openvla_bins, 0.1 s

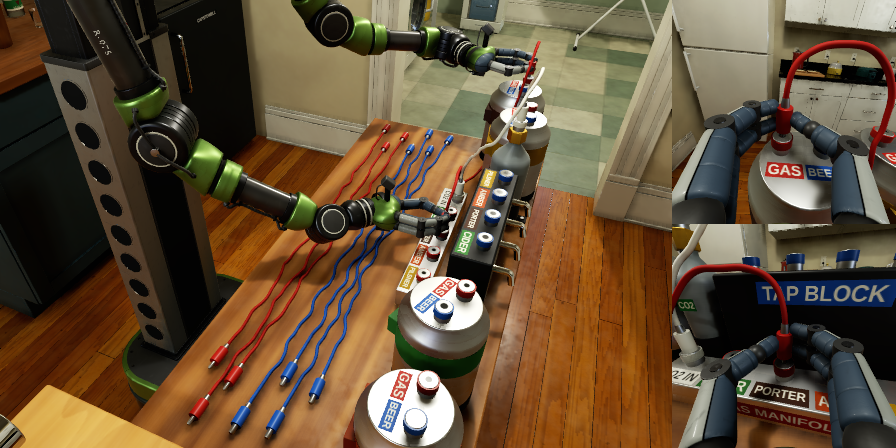R 215 -12 1055, 98 12 -16, -20 56 -80, 10, tips 0 -13 141, 12 14 146, -12 13 146. L 471 -385 1269, 91 25 -32, -41 58 -70, 11, tips 0 14 142, 12 -14 146, -12 -14 146. Base. Camera 747, 0 -78 -63

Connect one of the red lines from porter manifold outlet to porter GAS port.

128 130 129 128 128 128 0 128 128 128 128 128 128 128 128 128 128 129 129 128 128 128 0 128 128 128 128 128 128 128 128 128 128 128 128
